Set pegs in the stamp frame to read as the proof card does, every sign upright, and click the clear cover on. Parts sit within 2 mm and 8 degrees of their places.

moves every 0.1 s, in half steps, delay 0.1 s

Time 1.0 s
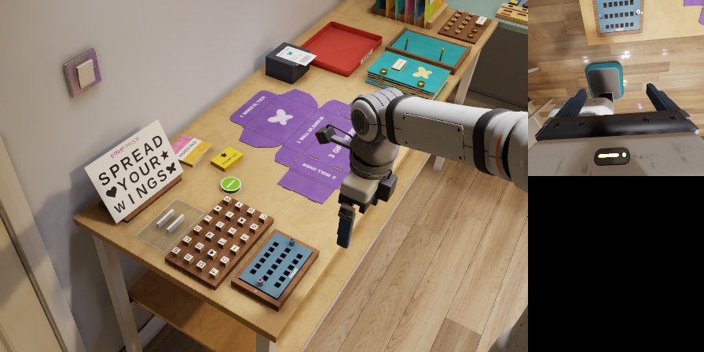C543 R542674409501600500554500584110e582585332

hold
B504500500
B514500500
B526500500
B534500500
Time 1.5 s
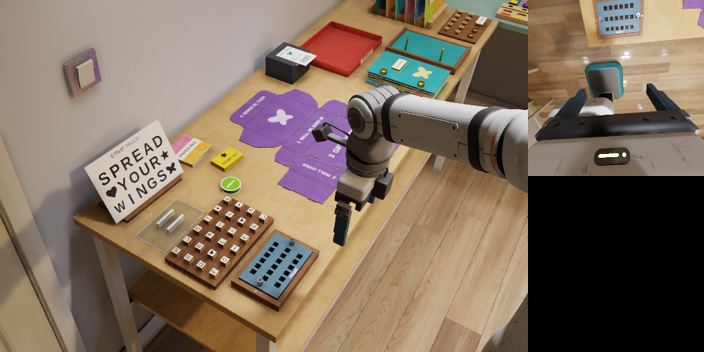C543 R539673411501600500554500584110e580585333

B535500500
B529500500
B517500500
hold
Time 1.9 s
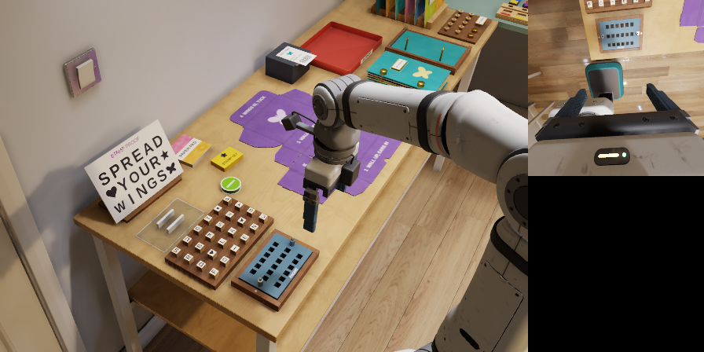C543 R527674419501600500554500584110e569585340

hold
hold
hold
hold
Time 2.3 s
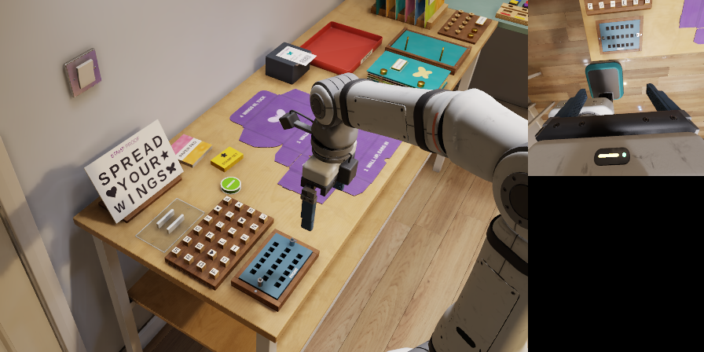C543 R527674419501600500554500584110e568585341

hold
hold
R498502501500500500460
R490510507500500500460
R475522517500500500460
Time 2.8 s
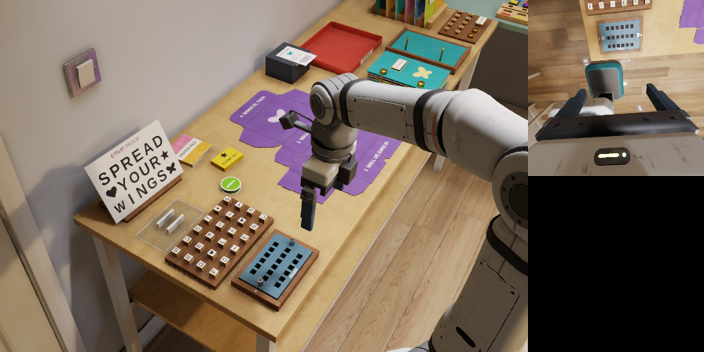C543 R527674419501600500554500584110e568585341

R451542534
R431562548500500500460
R420574556500500500460
R416578558501500502460
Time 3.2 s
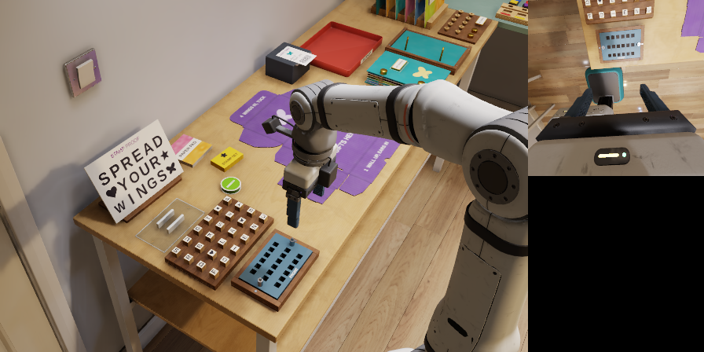C543 R518682425501600500554500584082e561585353

R414576558501500502460
R414576558501502502463
R415578559
R415578559
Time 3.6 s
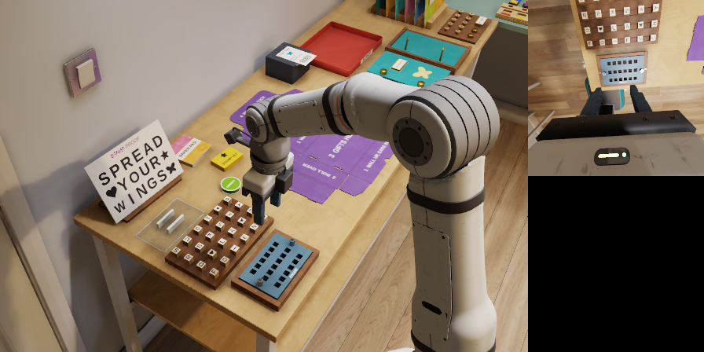C543 R500698437501600500554500584046e546591373

R415576559
R415576559
R416576558
R423570554
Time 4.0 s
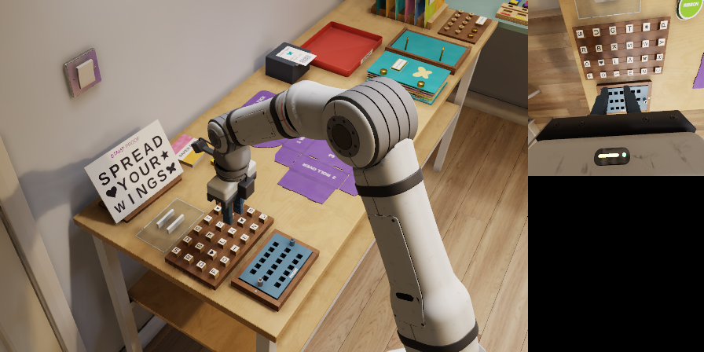C543 R482714450501600500555500584027e530604389

R441552541
R465532527
R485512513
hold
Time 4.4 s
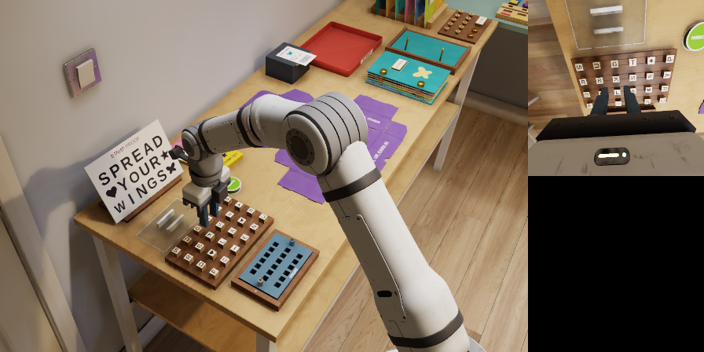C543 R470725458501600500555500584027e519616399

hold
hold
R500500500
hold
R506508505
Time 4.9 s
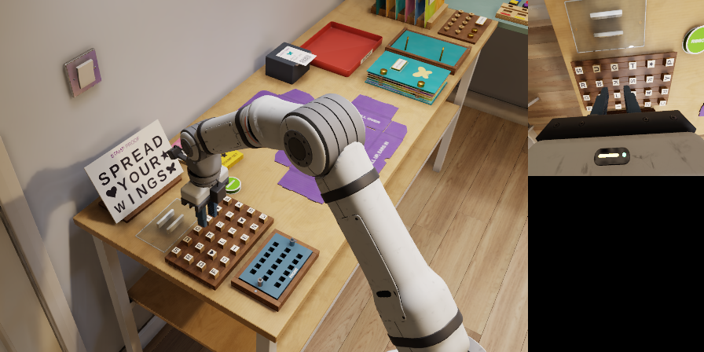C543 R469726459500600500555499584027e519617399

R512518514
R524538527
R530552535
R526546531
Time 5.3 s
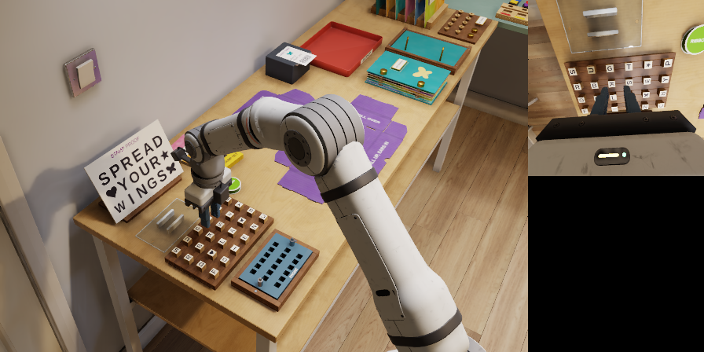C543 R472730462500600500555500584027e519619402

R516528520
R507510510
hold
hold
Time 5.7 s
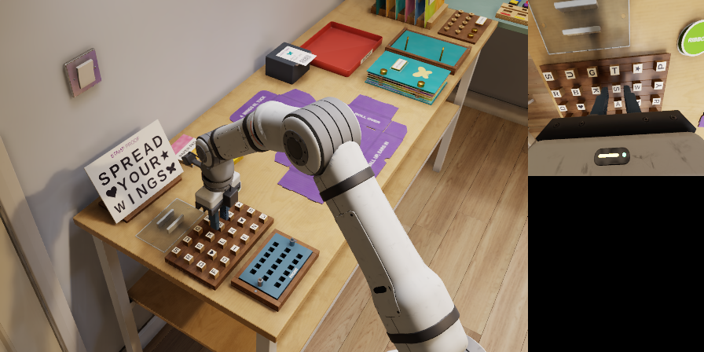C543 R475737466500600500555500584027e519623407

hold
R502500499
R502502499
R500514500
R499524498
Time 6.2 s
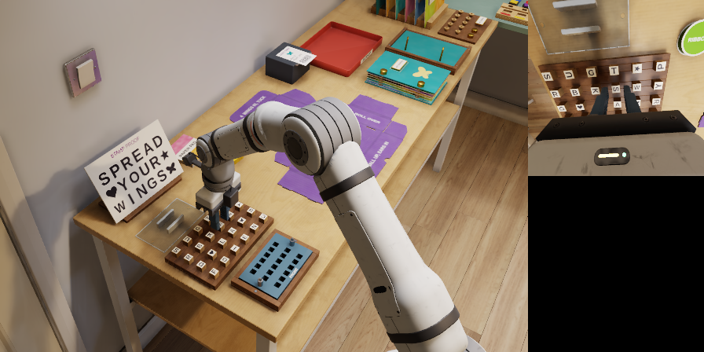C543 R476737466500600500555500584027e520623406

R499522498
R500512500500500500473
hold
hold
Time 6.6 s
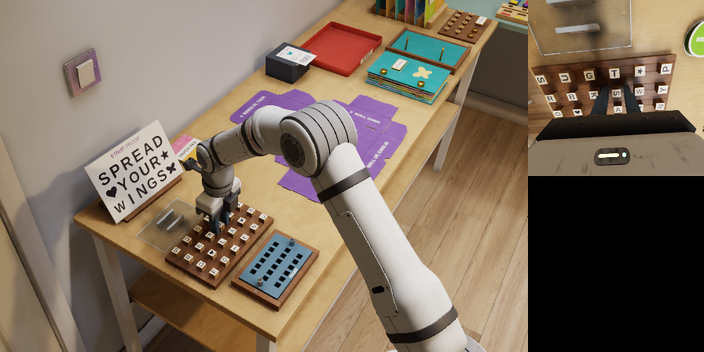C543 R475741466500600500555500584027e518625408

hold
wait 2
R500496500
R500476500
R500454497500498500500
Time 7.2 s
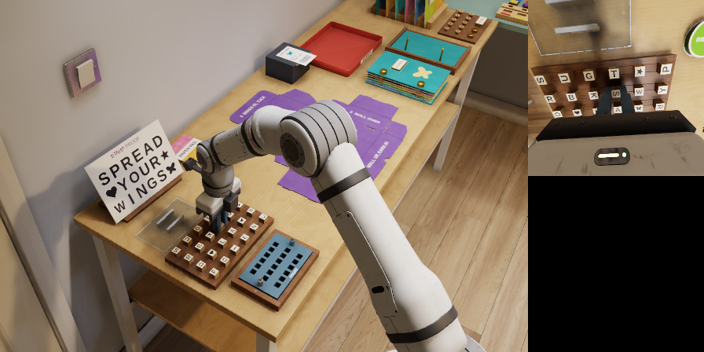C543 R475741466500600500555500584015e519625408

R506442491500486500500
R512444479500472500500
R524458461500446500500
R534474444500424500500
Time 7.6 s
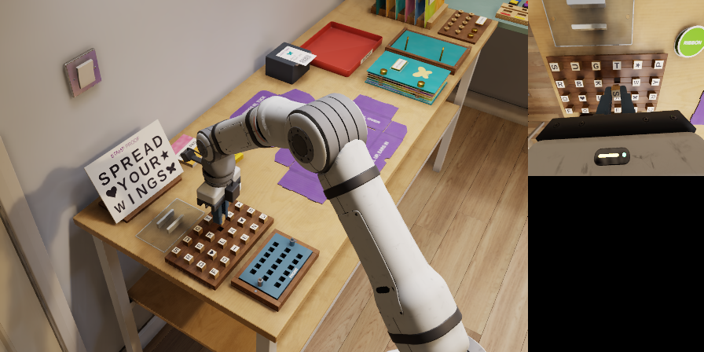C543 R477731465500600500546499589015e522619403

R540488435500410500500
R542496431500406500500
R542500431500404500500
R542500431499404498500
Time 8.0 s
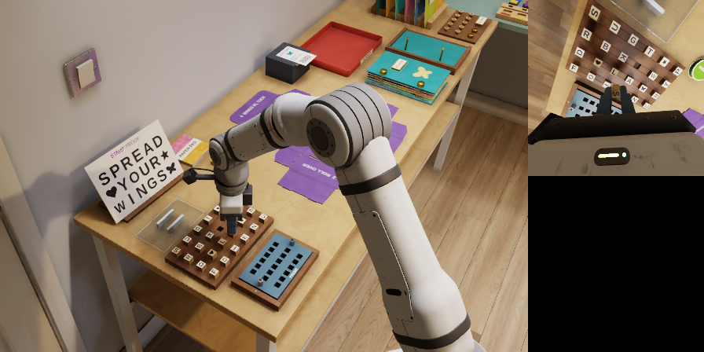C543 R484728452500600500487500599015e527609395

R542500434499406498500
R538502439500412500500
R530510452500434500500
R518516470500458500500
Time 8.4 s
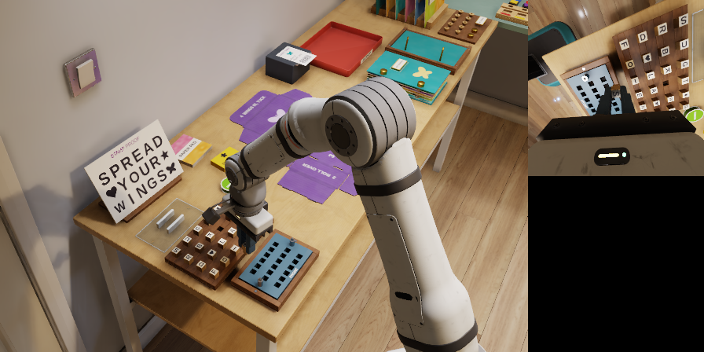C543 R493728438500600500428500570015e532602388

R508514487500480500500
R502506496500492500500
R502500499
hold
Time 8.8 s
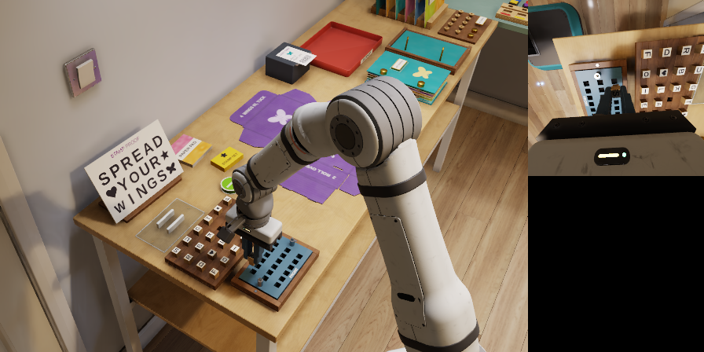C543 R495730434500600500416500554015e533601387

R500502500
R500514497
R503528493
R504534495
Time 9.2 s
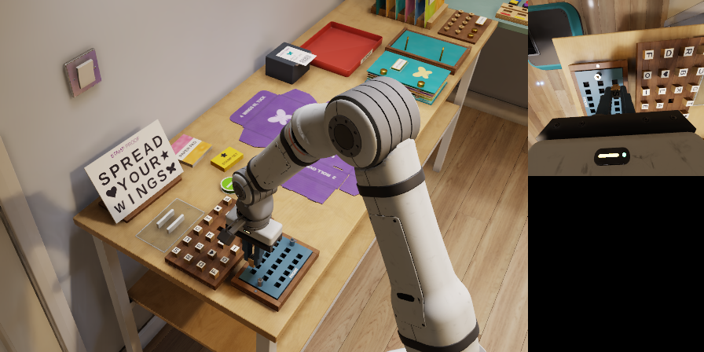C543 R496732434500600500416500554015e532602387

R502530499
R500526500
R500520500
R500512500
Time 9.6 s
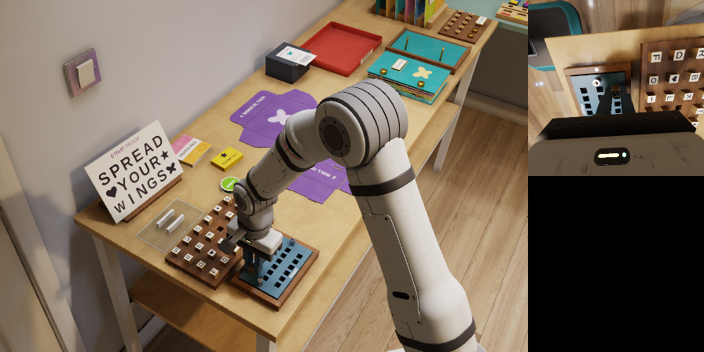C543 R496739433500600500416500554015e530604390

hold
hold
R500500500500500500510
R500500500500500500508
hold
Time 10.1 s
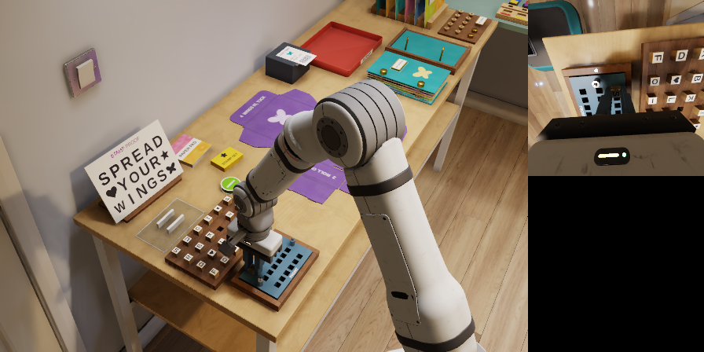C543 R496739433500600500416500554015e529605391

hold
hold
hold
R500488500
R500468500
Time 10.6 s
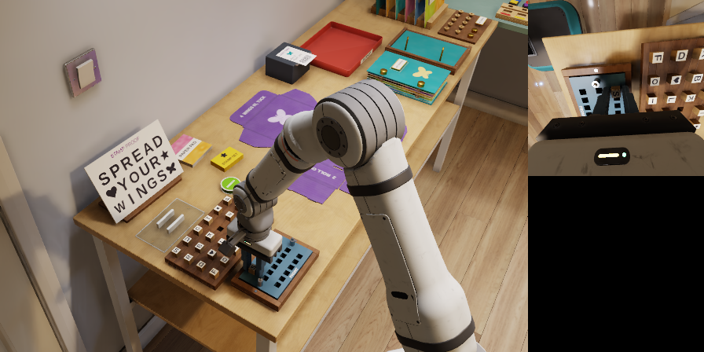C543 R496739433500600500416500554023e529605391

R497460507500506500504
R493466522500518500500
R484482550500540500500
R475494583500566500500
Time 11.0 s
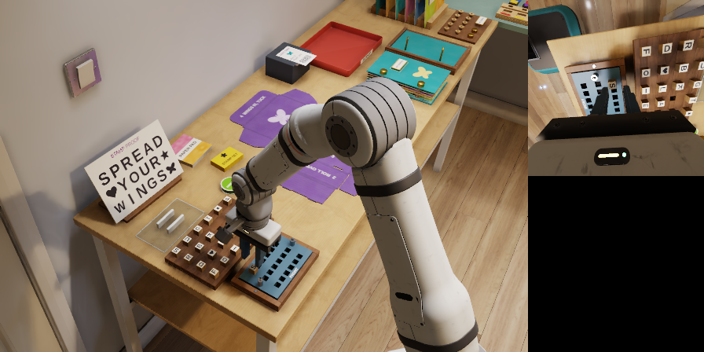C543 R495732436500600500421500561027e531603388

R468500605500586500500
R464500616500594500500
R462500617500596500500
R462500617500596500500
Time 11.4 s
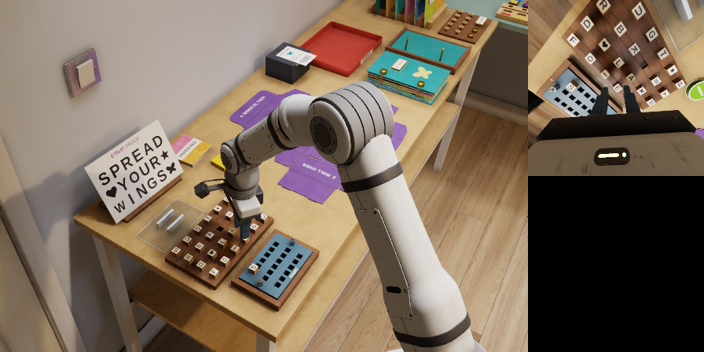C543 R488732458500600500471500596027e528611399

R464504616500594500500
R465510614500592500500
R471520595501578502500
R480528565501554502500
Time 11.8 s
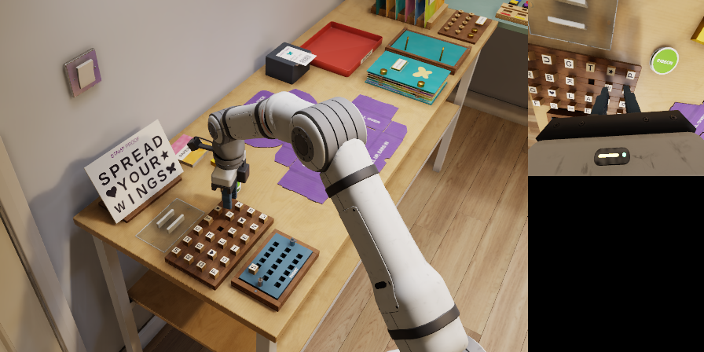C543 R481733482501600499537500593027e523626412

R488522535501530502500
R495510513
R500502503
hold
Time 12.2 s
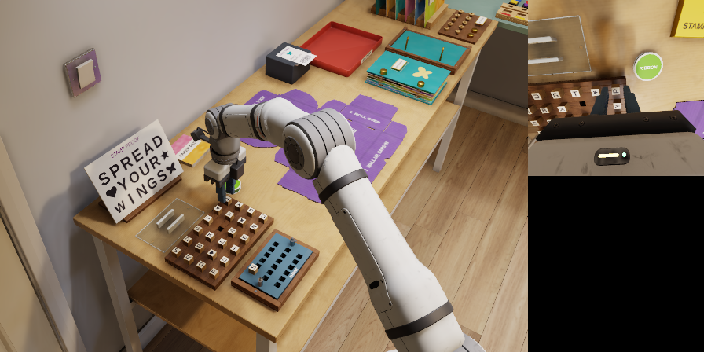C543 R478737489500600499554500584027e521636418

hold
R500514500500502500500
R502524499
R500524500
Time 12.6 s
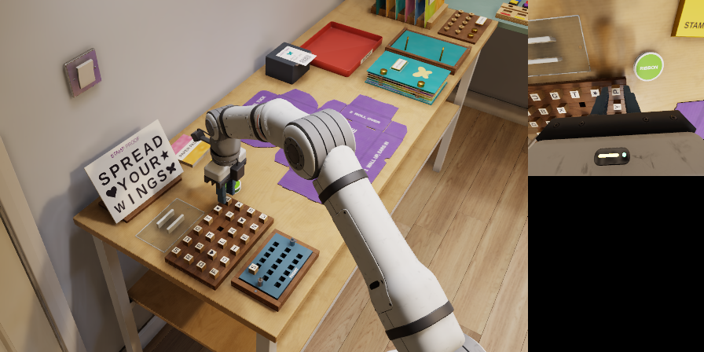C543 R478739489500600500554500584027e521636418

R500510500500500500473
hold
R500500497
hold
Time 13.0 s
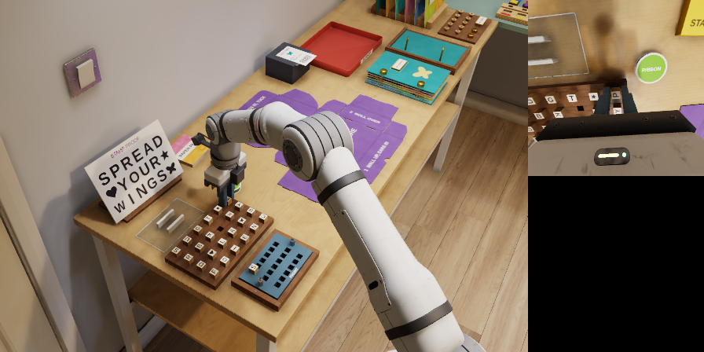C543 R478741489500600500554500584016e521638419

hold
hold
R500496500
R500476500
R502454499500502500500
